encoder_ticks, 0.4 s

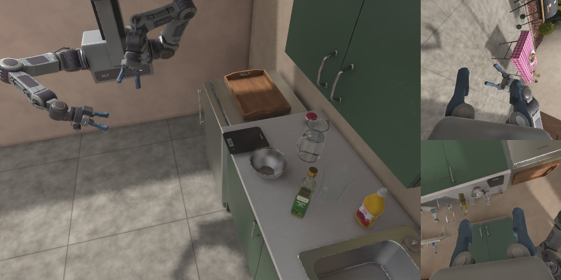R joints 119 51 52 107 10 -38 -98, 403 -91 328, 2 86 -50, -100 2 0, 72. L joints 155 29 75 131 55 -6 -128, 348 39 458, 66 -34 -67, 25 -75 62, 72. Torso joints 674. Base. Camera 1385 139 1101, -69 15 -71, 24 97 -3
3403,2634,2640,3268,2158,1614,936,72,3816,2376,2903,3536,2678,1976,587,72,674,0,0,2048

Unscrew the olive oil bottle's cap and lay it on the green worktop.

3403,2632,2641,3267,2158,1614,937,72,3816,2377,2903,3536,2678,1976,586,72,674,22,0,2066
